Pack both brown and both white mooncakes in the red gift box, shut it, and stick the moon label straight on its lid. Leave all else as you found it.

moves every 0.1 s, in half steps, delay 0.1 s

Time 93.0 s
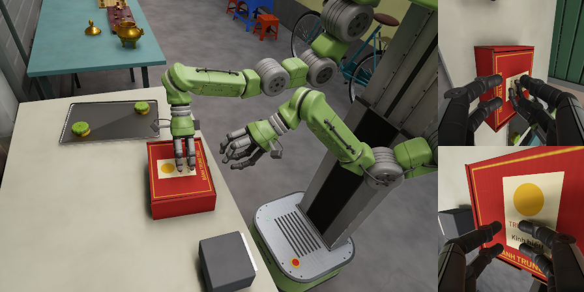C544 R485653387513584447480555581022t518480647i518518646m482519647r482481647e550607446 L517636380428567482435426484023t519519647i518481646m482480646r482519646e627634377

R500462500e498486499
R502472501e496492499
R502486501
hold
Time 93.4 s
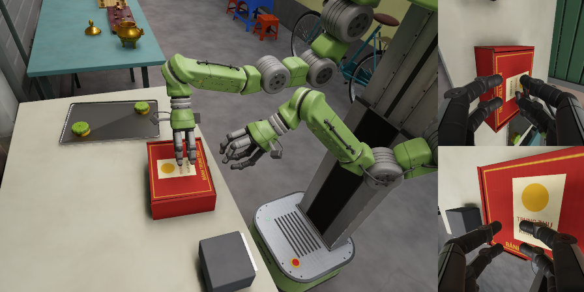C544 R485646387513584447480555581023t518480647i518519646m482520647r482481647e549605446 L517636380428567482435426484023t519519647i518481646m482480646r482519646e626634377

hold
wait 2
L503500499
L504500499
hold
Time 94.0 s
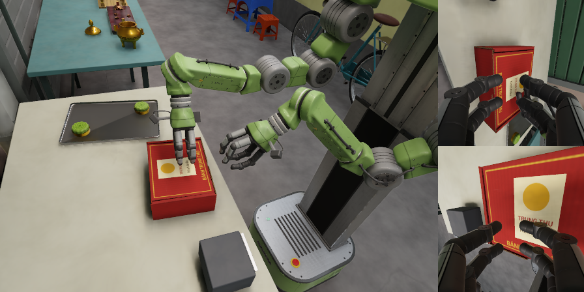C544 R485645387513584447480555581023t518480647i518519646m482520647r482481647e549604446 L517635380428567482435426484023t519519647i518481646m482480646r482519646e626634377

hold
hold
R494496511t500495500i500506500m500505500r500494500 L507498492t500506500i500494500m500494500r500506500
R487488527t500489500i500511500m500511500r500489500 L512494481t500512500i500489500m500489500r500512500
R476480549t500484500i500516500m500516500r500484500 L519488466t500516500i500484500m500484500r500516500
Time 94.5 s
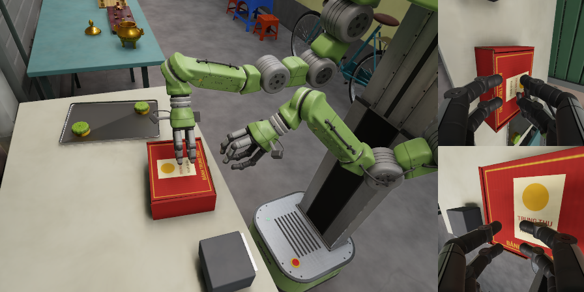C544 R485645387513584447480555581025t518479647i518520646m482520647r482480647e549604446 L517635379428567482435426484025t519520647i518480646m482480646r482520646e627634376

R464472566t500483500i500518500m500518500r500482500 L523486455t500517500i500482500m500482500r500518500
R456466578t500487500i500514500m500514500r500486500 L519488460t500513500i500486500m500486500r500514500
R454466582 L514492475
R457466581e464464533 L508496488
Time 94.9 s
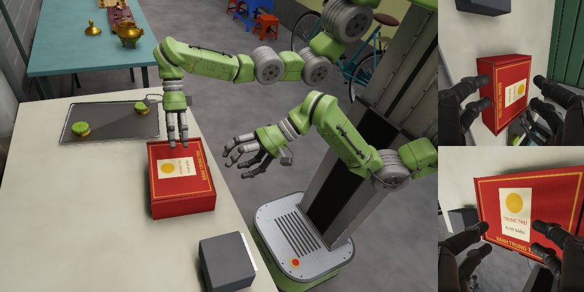C544 R477639401513584447480555581063t518460647i518539647m482539647r482461647e543598451 L521632371428567483435426484063t519540647i518461646m482461647r482539647e630634375

R461468576e467466529
R471476556e476472524
R483486534e483482513
R493496515
